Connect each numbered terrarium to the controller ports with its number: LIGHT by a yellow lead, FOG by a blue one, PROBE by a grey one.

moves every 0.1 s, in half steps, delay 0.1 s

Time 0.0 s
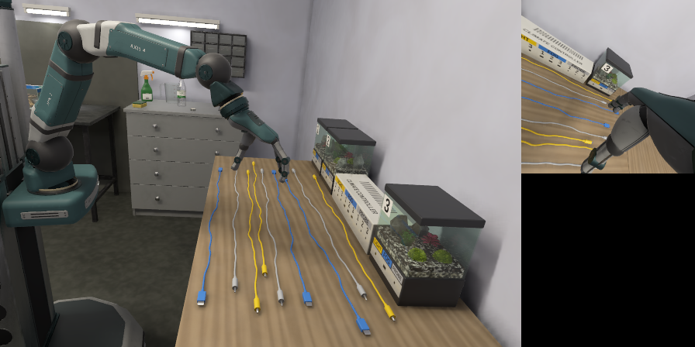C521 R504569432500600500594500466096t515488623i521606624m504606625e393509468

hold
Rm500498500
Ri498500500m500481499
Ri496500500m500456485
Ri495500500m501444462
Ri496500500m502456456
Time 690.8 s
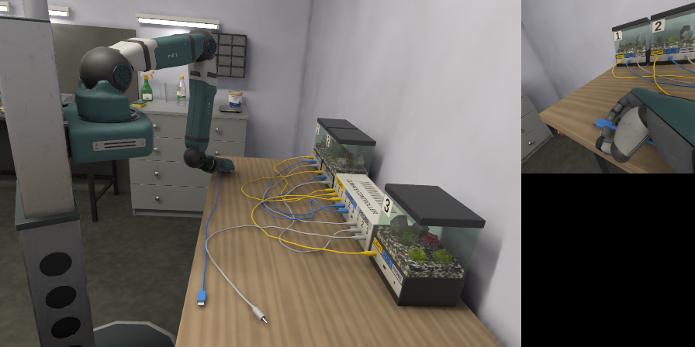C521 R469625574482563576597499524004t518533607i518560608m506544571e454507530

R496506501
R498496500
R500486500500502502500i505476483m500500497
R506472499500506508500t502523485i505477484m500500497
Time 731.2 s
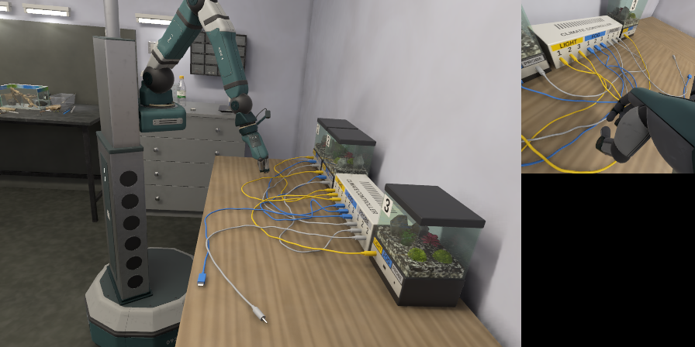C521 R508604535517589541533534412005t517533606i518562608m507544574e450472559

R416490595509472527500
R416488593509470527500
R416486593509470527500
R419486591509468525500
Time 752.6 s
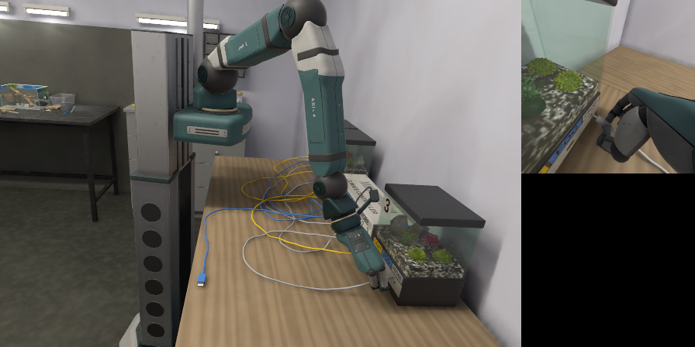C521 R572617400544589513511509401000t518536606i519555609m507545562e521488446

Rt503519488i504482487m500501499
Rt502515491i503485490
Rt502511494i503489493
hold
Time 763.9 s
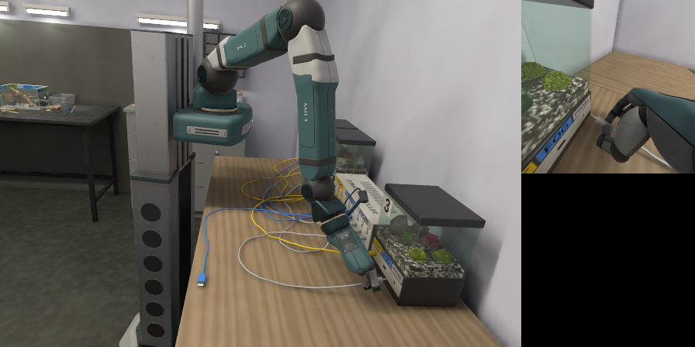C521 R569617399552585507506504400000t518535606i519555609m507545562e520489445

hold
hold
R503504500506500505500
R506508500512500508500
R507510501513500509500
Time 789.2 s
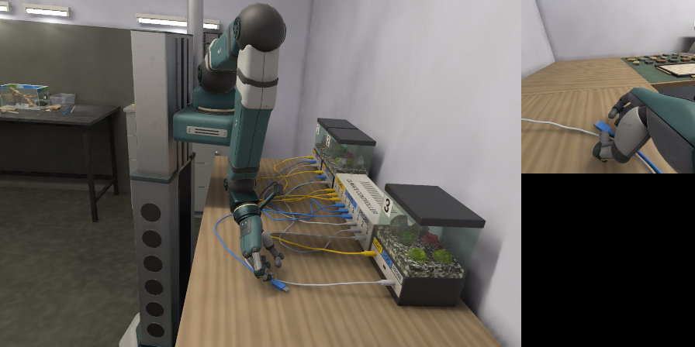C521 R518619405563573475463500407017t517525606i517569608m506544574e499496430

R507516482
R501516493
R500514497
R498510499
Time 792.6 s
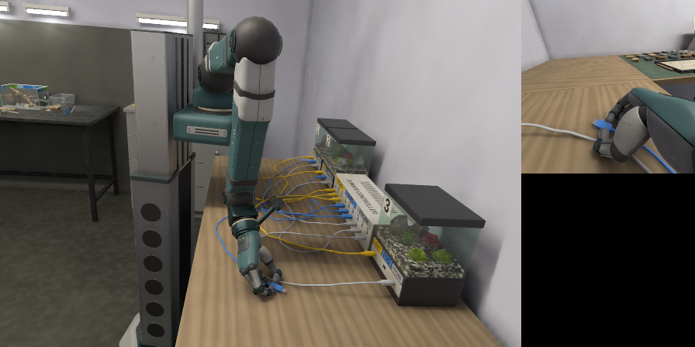C521 R517625399563573473461500408006t519529606i519556608m506544570e498502427

Rm500500497
Rt499504499i501493497m500500498
Rt499512495i502487492m500500499
Rt500520490i504479486m500500499
Rt501524486i505475481m500501498
Rt501524486
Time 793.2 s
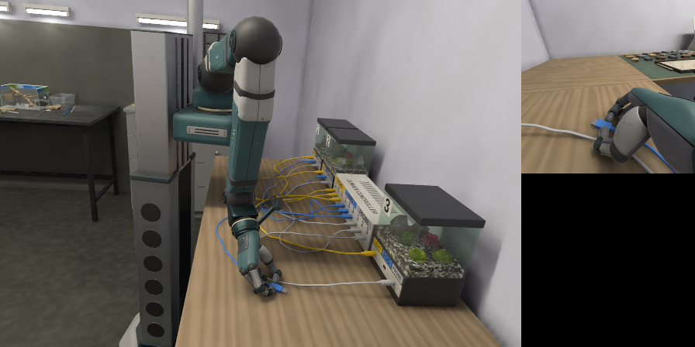C521 R517625399563573473461500408005t519531607i520557609m506544567e498502427

Rt502524485i506473479m500501498
Rm500500498
R500506497
R500498500
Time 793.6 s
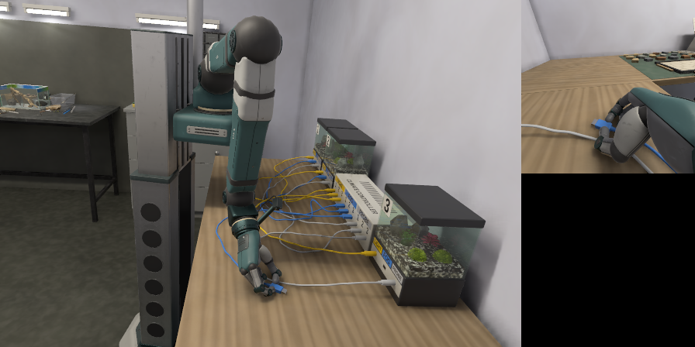C521 R517625398563573473461500408005t519532607i518557610m506545564e498502427

R502488501t502525484i507472478
R506476502500498500500
R510470506500496500500t501521486i506474480m500501499
R526470512499492502500t500518489i505478484m500501498
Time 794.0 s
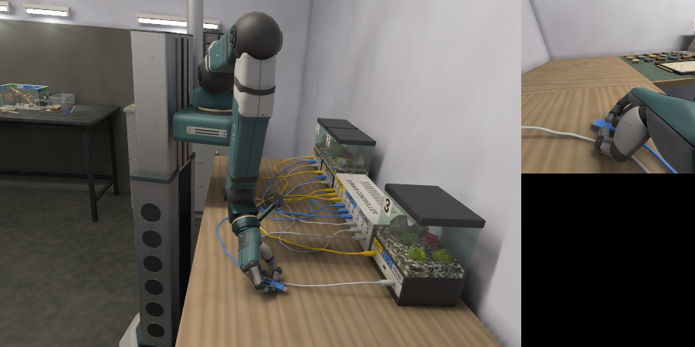C521 R518622399563573473461500408004t519532608i518557611m506545563e498499428

R544476519499486502500t500513491i504481487
R559480527500482503500t500512493i504483489
R566484530499480504500
R572488527499478504500
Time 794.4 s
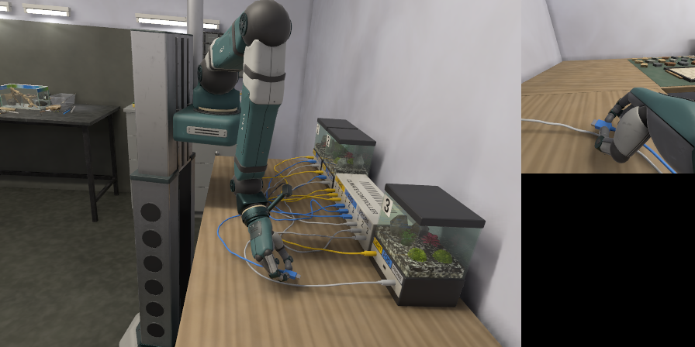C521 R526617403564574479470499405005t519532608i518557611m506546561e503493432

R577494524497478503500m500500501
R581498519497476503500
R582502518498476506500t500513492i504482488
R581502514499478504500
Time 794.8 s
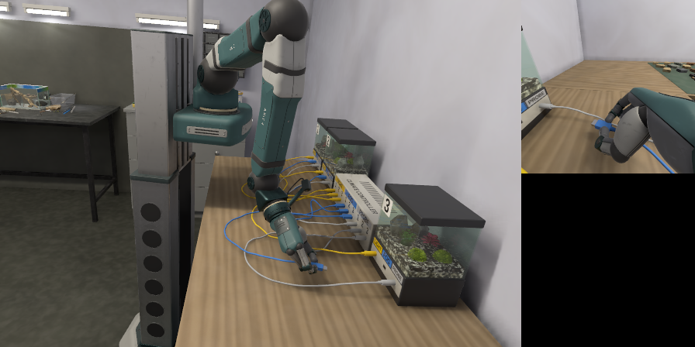C521 R541616408564576488486497401005t519532608i518557611m506546562e512491438

R578504514497480503500
R573504510499482502500t501516490i505479485
R567502507499486502500t500512493i504483489
R561500505500488500500t500513492i504482488
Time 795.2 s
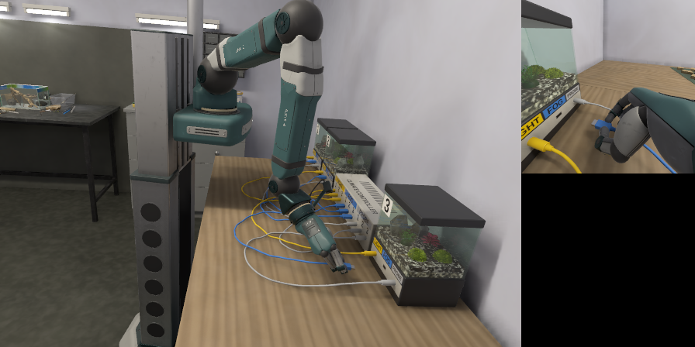C521 R558616411563578496501495400005t519532608i518557611m506546562e520491444

R554500504500490500500t500512493
R539500504
R524500502500496500500
R513500500
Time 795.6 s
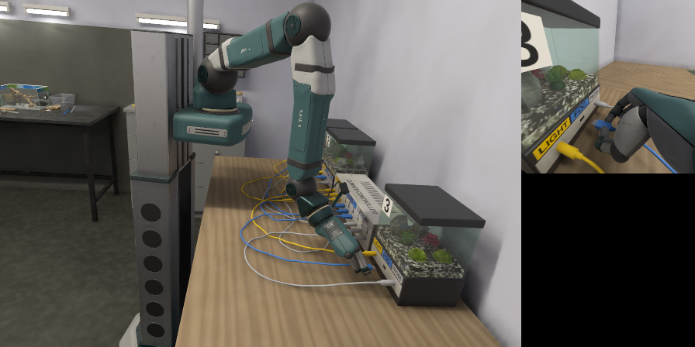C521 R568617412563578500507495400005t519532608i518557611m506546562e524492447

hold
hold
hold
R504498501498500496500
R509496502498500493500
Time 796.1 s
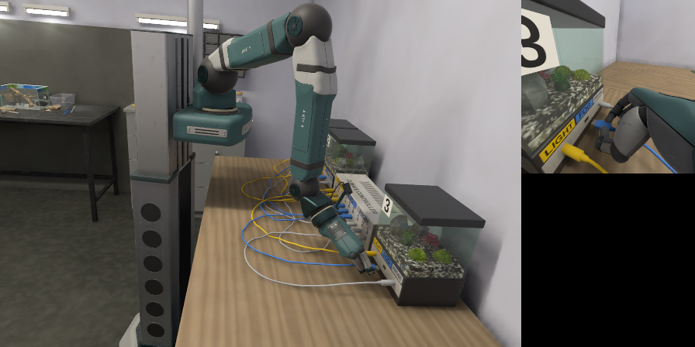C521 R570617412563578501509495401005t519532608i518557611m506546562e525492447

R512496502
R513500500498498499500
R513500500
R510500501500498500500
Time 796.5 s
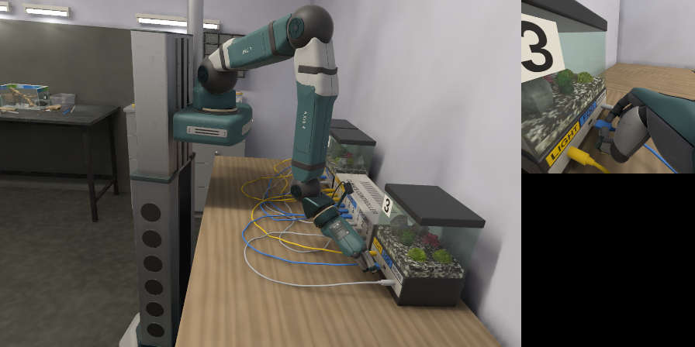C521 R573616412565576500509493401005t519532608i518557611m506546562e526493448

R512500502
R512500502500498500500
R510500501t500513492
R510500501t501516490i505479485
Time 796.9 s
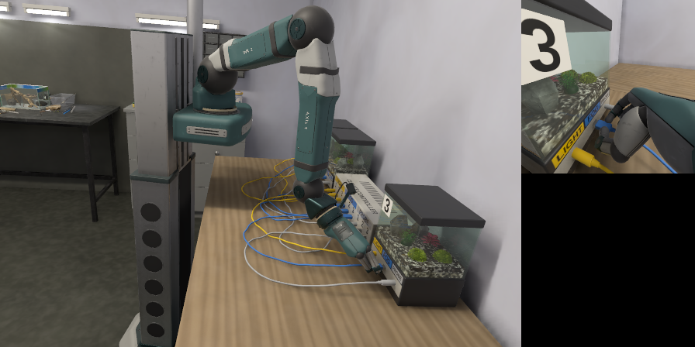C521 R574616413565576501510493401005t519532608i518557611m506546562e527493448

Rt501518489i505477483
Rt502520487i506475481
Rt502522485i506473478
Rt503525483i507472476
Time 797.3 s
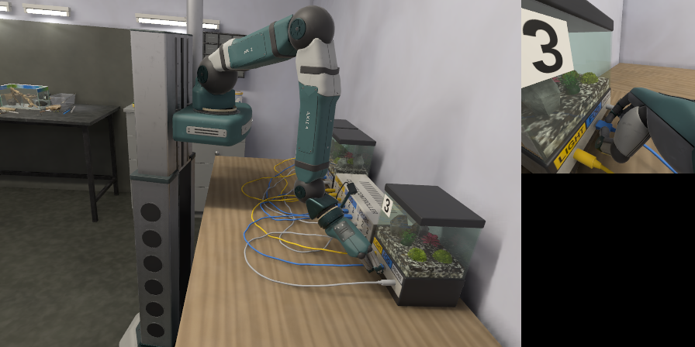C521 R575616413565576502510493401005t518532608i518557611m506546562e527493449

hold
hold
hold
hold
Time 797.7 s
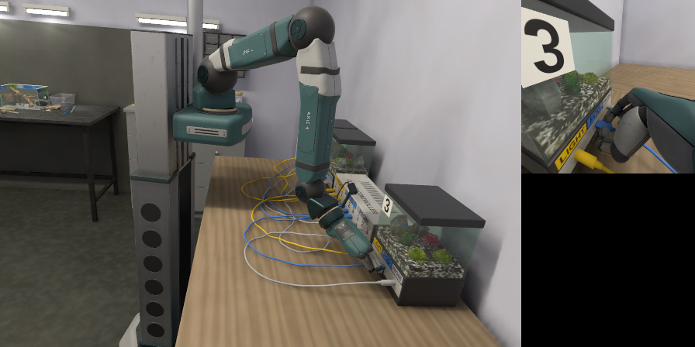C521 R576616413565576502510493401005t519532608i518557611m506546562e527493449

R503500500496498499500
R504500498491496498500
R506502500488496498500
R507500498491496498500
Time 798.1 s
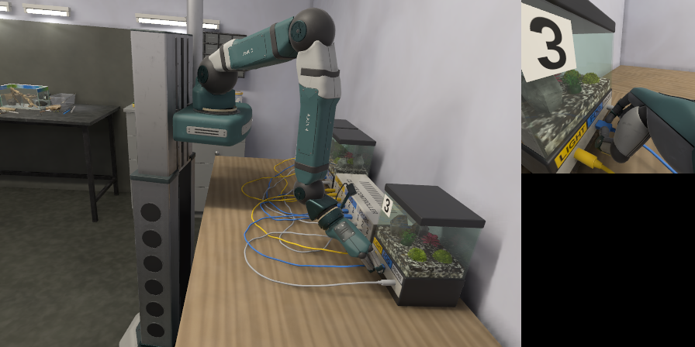C521 R576616413566575500512489401005t519532608i518557611m506546562e527494448

R508500499502500501500
R510500501513504503500
R512500502517506504500
R512502502519506506500
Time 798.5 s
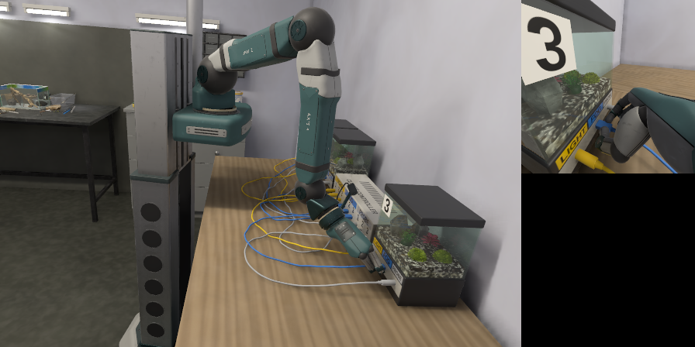C521 R576616413565576502510494401005t518532608i518558611m506546562e527494449

R512500502509502502500
R512500502496496499500
R512500502484492497500
R513500500480490496500
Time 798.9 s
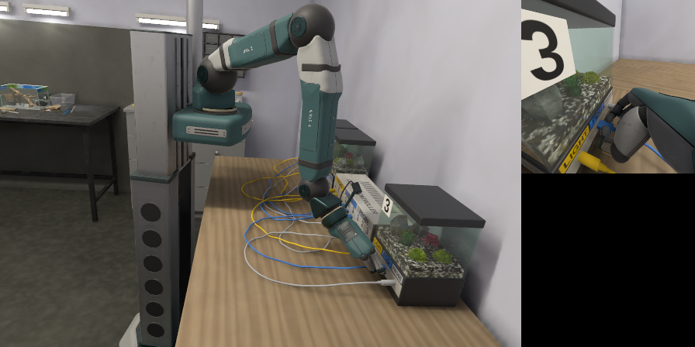C521 R577616413565576504510497401004t518533607i518559611m506546562e527492449

R516500500488494498500
R517500501502500501500
R511500499504502501500
R506500500
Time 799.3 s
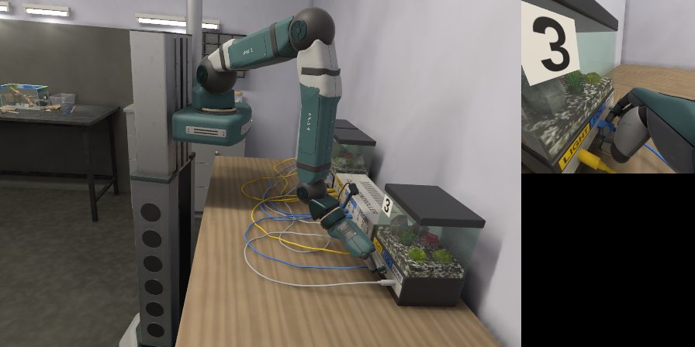C521 R577616413565576502512493401004t518533607i518559611m506546562e528494449

R504500498
hold
hold
R503500500500500500500
R497500500
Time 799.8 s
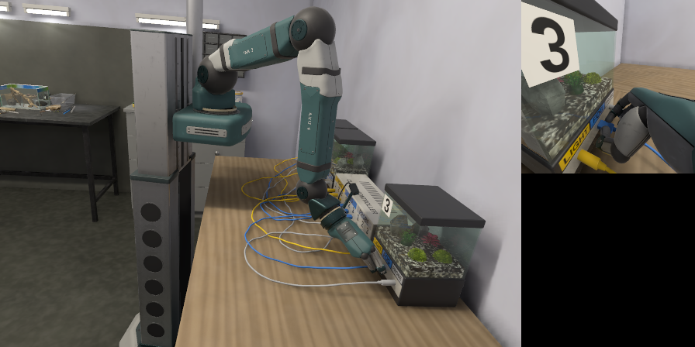C521 R577616413565576502511493401004t518533607i518559611m506546562e528493449

R494500500
R494500500
R494500500500500500500
hold
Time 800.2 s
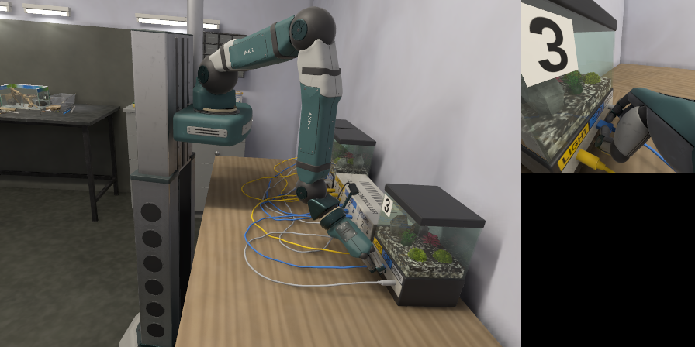C521 R576616413565576502511493401004t519533607i518558611m506546562e527493449

hold
R497500500
hold
hold
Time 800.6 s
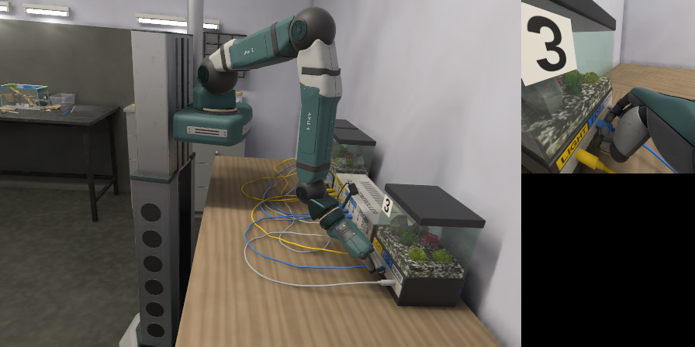C521 R576616413565576501511493401004t520533608i518558611m506546562e527493449

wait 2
Rt500524482
R499500502
R504500501
R507500501
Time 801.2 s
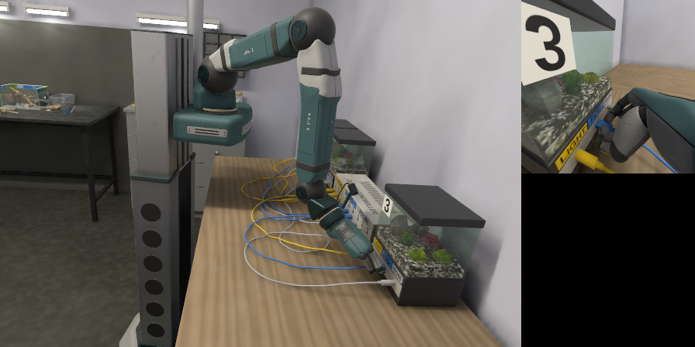C521 R576616413565576501511493401004t520533608i518558611m506546562e527494449

R510498501500498500500t500522484i506473479
R513500500t501524482i507472477
R513500500
hold
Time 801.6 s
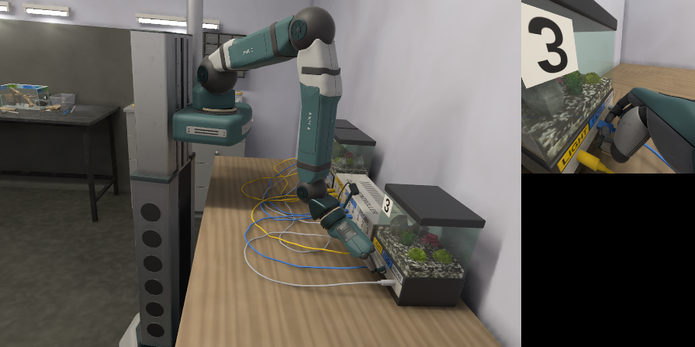C521 R577616413565576502511493401004t519533608i518558611m506546562e528493449

R504502501i507471476
R502502501
hold
hold
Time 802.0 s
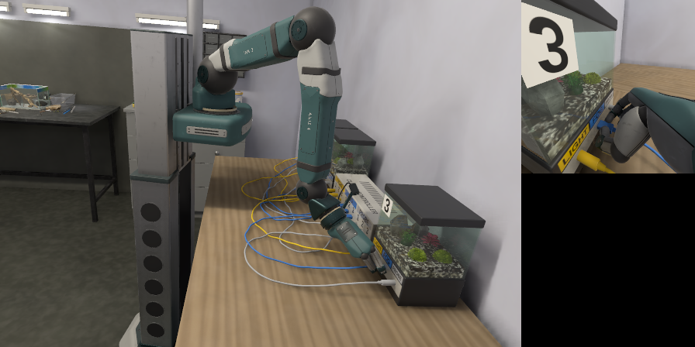C521 R577616413565576502511493401004t519533608i518558611m506546562e528493449

R500500500500500500500t501515490i504480487
R497500500t500503499i501496499
Rt500498500i500502500
R496498502t500496500i499504500
R497498500500500500500t499492499i498510498m500499502
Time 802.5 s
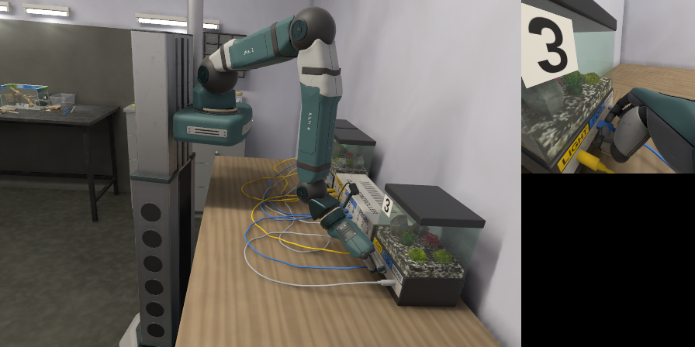C521 R577616413565576502511493401005t519532608i518559612m506546562e527493449

R497496500t499493500i499509496m500498506
R493492499t499499499i500505497m500498507
R487488500500502500500i500500498m500498508
R480476499500504500500i500498499m500500506
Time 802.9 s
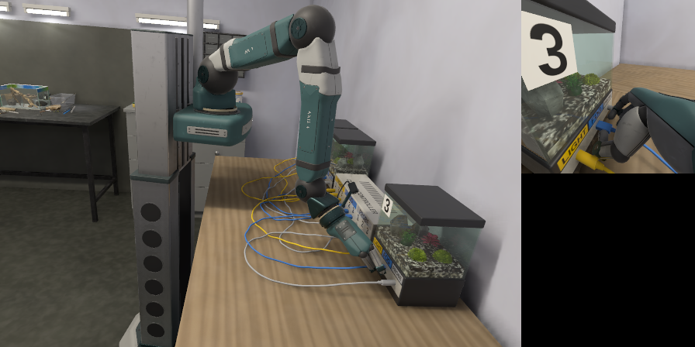C521 R576615413565576501511493401015t518525607i517568608m506544567e527492449

R473466501500504503500i500498500m500500504
R468462507502500510500m500501503
R467464514506496518500i500499500
R471476525511488533500
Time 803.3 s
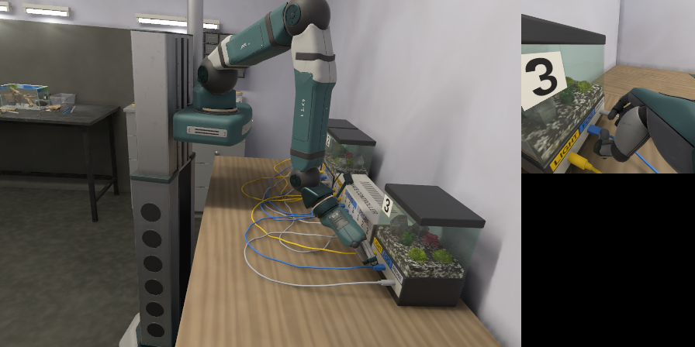C521 R570609413563578501509494401012t518528607i517566608m506543573e523485450

R476488535515478544500
R479494540519472548500
R479496543521470549500
R479494543522466548500
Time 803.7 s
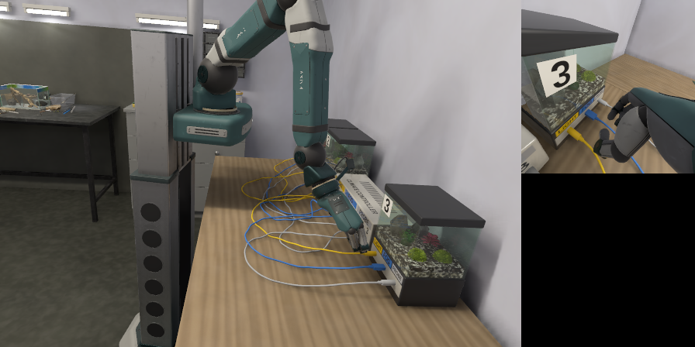C521 R563606420538591516522508403012t518528607i517566608m506544574e518472456

R482490543522464545500
R481486541525464542500
R478482541527464542500
R479482540527464539500
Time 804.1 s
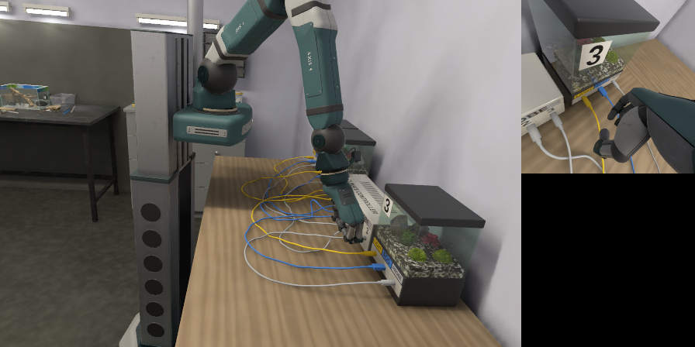C521 R557604430500593536539533414012t518528607i517566608m506544574e516467461

R482484537527466533500
R487490528519474524500
R491494516514484515500
R495496509506492508500
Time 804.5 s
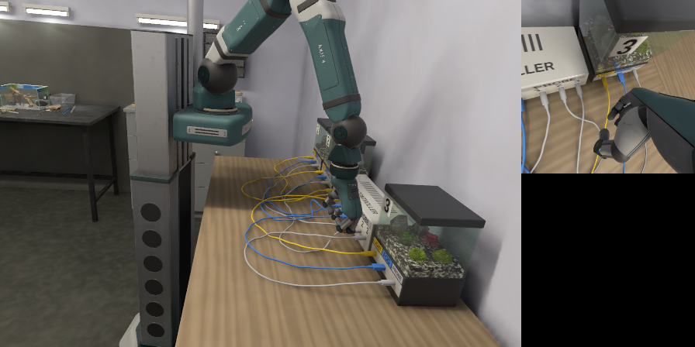C521 R552601438468582548547557432012t518528607i517566608m506544574e517466462

hold
hold
hold
hold
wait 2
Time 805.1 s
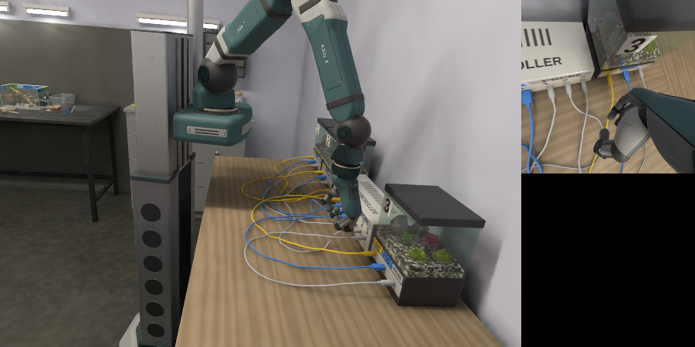C521 R551600439464580549547561436012t518528607i517566608m506544574e517467462

R485500505t499489501i499512500
R463498513500502500500t497483509i498520510
R434498522498504499500t496482510i498518510
R410498531497506497500t497488508
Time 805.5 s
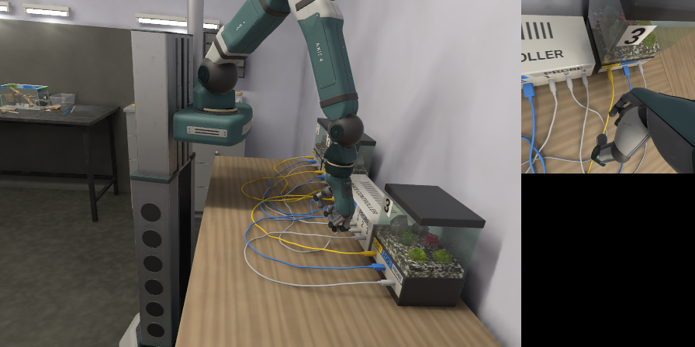C521 R546600441465580549547560435030t516517612i516580614m506544574e516465463

R394496538497508497500
R387496540498512499500t499498501
R391498538498514499500t500499500
R399498535498514499500t501500500
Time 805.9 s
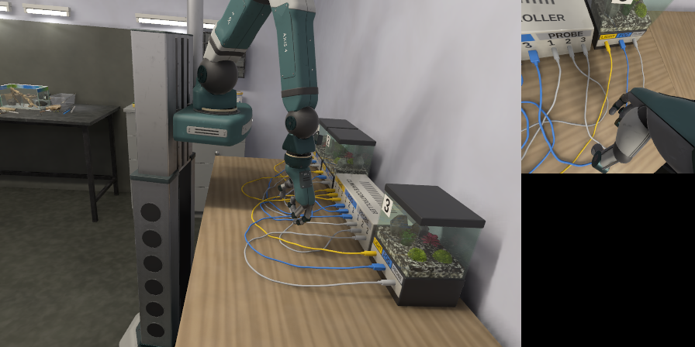C521 R523599449470581550543558431042t514508617i515586618m506544574e506458464

R425498526498512499500
R453498515500508500500
R478500507500504500500
R492500503
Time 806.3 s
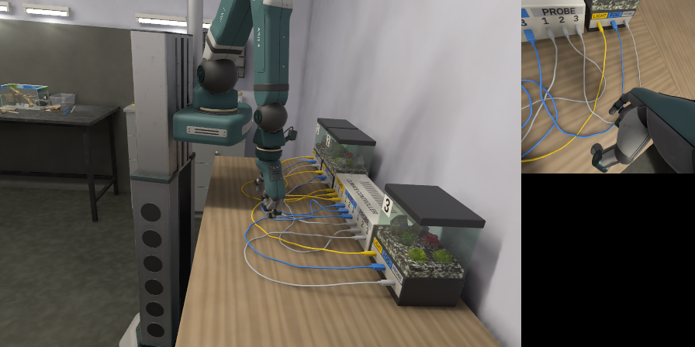C521 R509599454475582551538557427041t515508617i515586618m506544574e497454464

R497500500
hold
hold
hold
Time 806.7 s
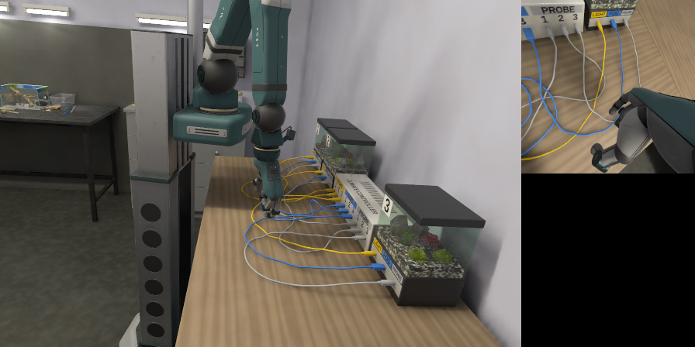C521 R509599454475582551537557427041t515508617i515586618m506544574e497454464

hold
hold
hold
hold
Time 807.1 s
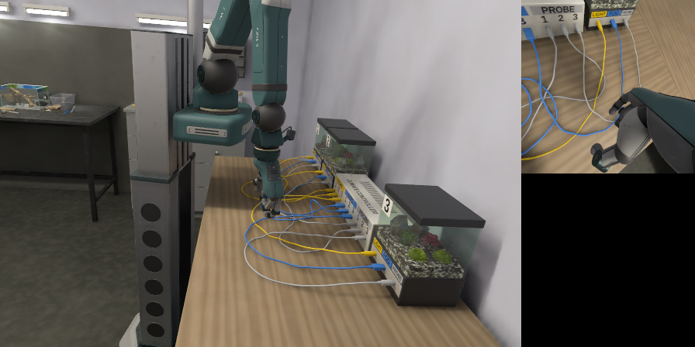C521 R509599454475582551537557427041t515508617i515586618m506544574e497454464

hold
hold
hold
hold
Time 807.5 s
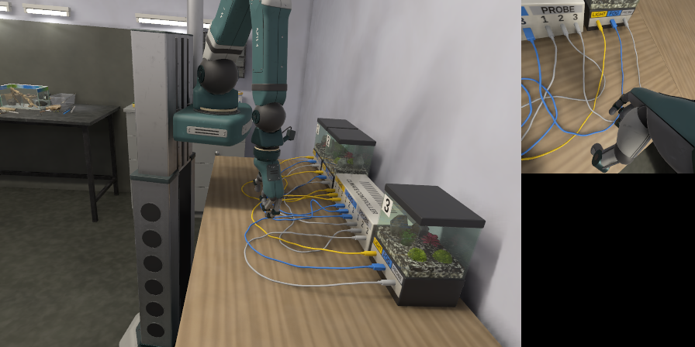C521 R509599454475582551537557427041t515508617i515586618m506544574e497454464

done
